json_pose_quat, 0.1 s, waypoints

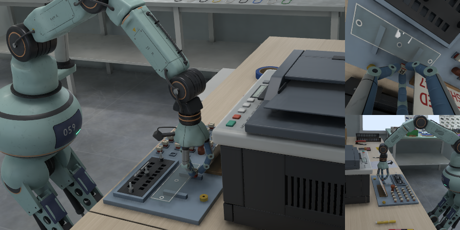R 565 -110 60, -1 1 -100, 3 100 1, 16, tips 0 -14 146, 15 8 146, -15 8 147. Base. Camera 1126 -1231 811, -44 80 -42, 89 44 -9
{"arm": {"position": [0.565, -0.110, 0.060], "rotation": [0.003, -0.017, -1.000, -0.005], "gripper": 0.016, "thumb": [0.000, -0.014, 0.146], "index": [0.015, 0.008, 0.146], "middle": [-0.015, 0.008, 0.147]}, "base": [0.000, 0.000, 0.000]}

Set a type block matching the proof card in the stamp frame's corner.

{"arm": {"position": [0.453, -0.076, 0.065], "rotation": [0.004, -0.017, -1.000, -0.005], "gripper": 0.001, "thumb": [0.000, -0.008, 0.143], "index": [0.005, 0.005, 0.142], "middle": [-0.006, 0.004, 0.142]}, "base": [0.000, 0.000, 0.001]}
